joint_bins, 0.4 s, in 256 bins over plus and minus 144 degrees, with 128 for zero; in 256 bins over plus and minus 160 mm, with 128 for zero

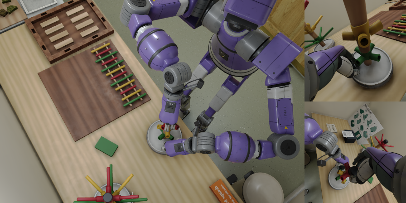R joints 132 19 -93 99 90 -72 50, 462 65 265, -18 -8 -98, 82 54 -20, 37, tips 15 21 124, 24 73 125, 6 73 125, -10 40 66. L joints 72 53 -64 109 66 -54 25, 476 113 42, -17 -19 -97, -85 52 4, 7, tips 15 -36 124, 24 -58 125, 6 -58 125, -10 -41 66. Torso joints 459. Base. Camera 817 237 1266, -32 -25 -92, -72 69 6

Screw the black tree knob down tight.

120 126 136 116 143 123 72 99 128 128 128 128 128 128 128 128 128 128 128 128 128 128 128 128 128 128 128 35 128 128 128 128 128 128 128 128 128 128 128 128 126 128 128 128
